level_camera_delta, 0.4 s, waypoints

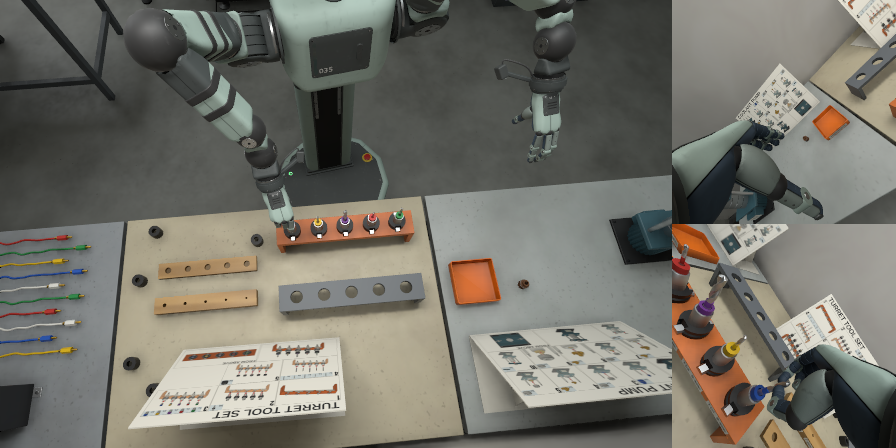R -124 906 335, 1 100 -4, 29 -4 -95, 0, tips 14 29 91, 16 45 92, 5 37 57, -9 35 51. L 413 732 461, 0 100 0, -23 0 97, 81, tips 13 10 103, 18 -89 104, 3 -89 105, -11 -90 102. Base. Camera 1087, 0 94 34, 100 0 0

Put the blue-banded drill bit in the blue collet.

R500507499t501504499i501497498m500500501r500500500 B500500500
